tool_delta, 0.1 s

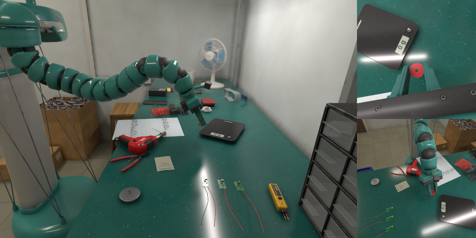R 101 340 829, 46 88 7, 15 0 -99, 28. Camera 446, 0 37 93, 100 -1 0

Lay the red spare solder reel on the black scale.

R526453518501503496490
